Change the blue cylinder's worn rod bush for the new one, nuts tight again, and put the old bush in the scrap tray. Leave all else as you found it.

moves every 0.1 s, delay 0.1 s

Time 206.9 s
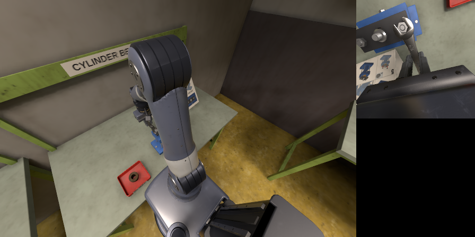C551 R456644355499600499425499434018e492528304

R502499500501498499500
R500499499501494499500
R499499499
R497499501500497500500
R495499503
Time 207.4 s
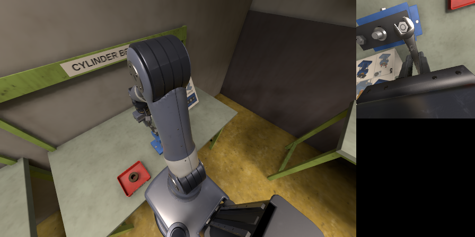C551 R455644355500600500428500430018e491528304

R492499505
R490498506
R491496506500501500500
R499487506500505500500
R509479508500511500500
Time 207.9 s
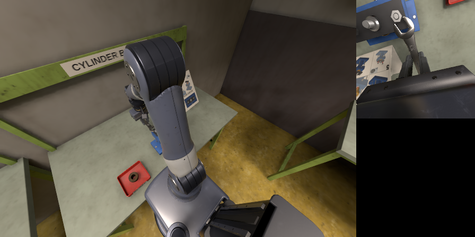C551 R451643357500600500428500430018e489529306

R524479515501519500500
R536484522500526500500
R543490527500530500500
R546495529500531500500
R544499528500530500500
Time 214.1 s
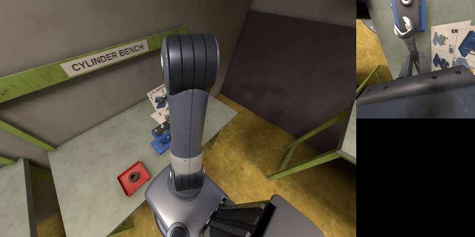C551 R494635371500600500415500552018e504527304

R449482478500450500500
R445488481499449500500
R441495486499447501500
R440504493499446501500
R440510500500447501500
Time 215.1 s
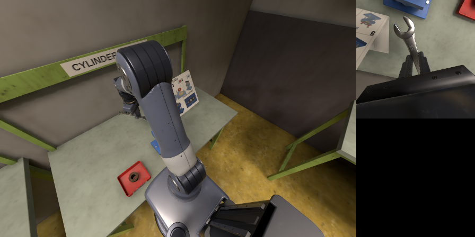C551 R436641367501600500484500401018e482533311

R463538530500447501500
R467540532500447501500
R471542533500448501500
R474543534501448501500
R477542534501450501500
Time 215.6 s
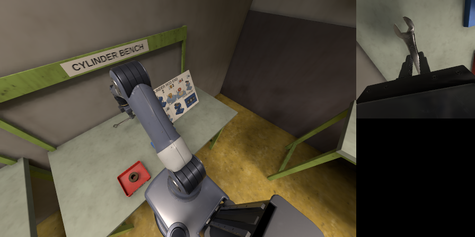C551 R417662384501600499574499433018e464552330

R482539531500455501500
R485536529500459501500
R488533525501463501500
R491529522501468501500
R495525518500473500500
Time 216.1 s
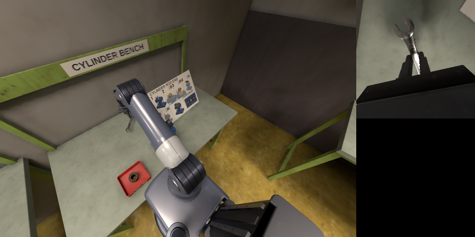C551 R408682398500600500600500506018e455575343

R497522513500478500500
R498518507501487501500
R500513503501494501500
R501508500500498500500
R501504500500500500518
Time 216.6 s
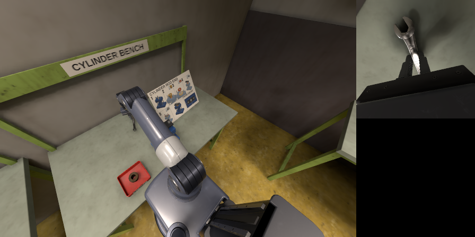C551 R407692404500600500594500533018e453588348

R500502500500500500500
hold
hold
R501499499
hold
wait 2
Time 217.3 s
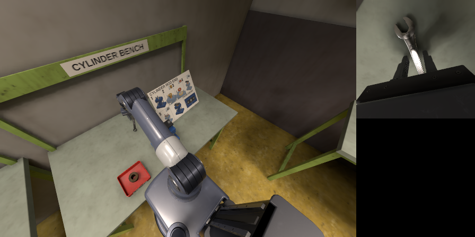C551 R407693404500600500594500533036e452589348

hold
R501499499
hold
R501499499
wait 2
R502487499500500500524
R503475498
R506465495
R510461493
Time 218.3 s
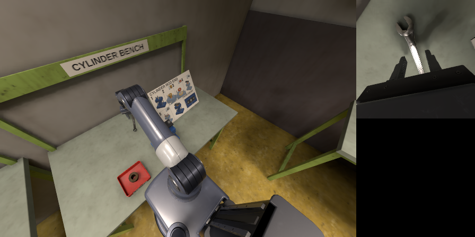C551 R408686403500600500594500533052e453585347

R512456492
R512455491
R511458491
R511462492
R510467493
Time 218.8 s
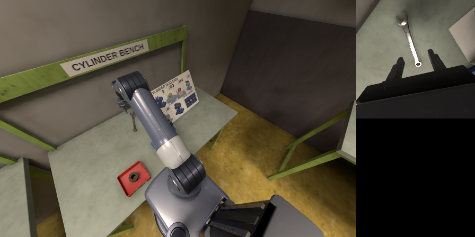C551 R413663399500600501594500533060e459566341

R509472493
R508478494
R507483495
R505490497
hold
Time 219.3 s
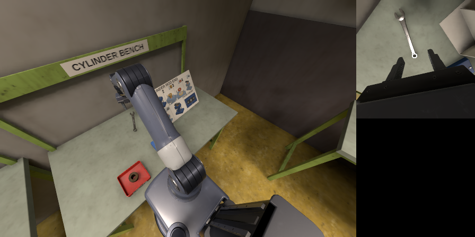C551 R417651396500600500594500533060e464556336

hold
hold
hold
hold
hold
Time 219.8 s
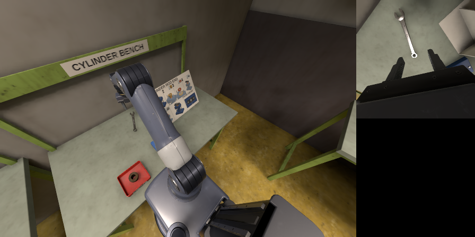C551 R417651396500600500594500533060e465556335

hold
hold
hold
hold
hold
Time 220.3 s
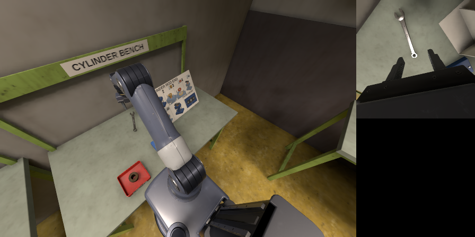C551 R417651396500600500594500533060e465556335

done
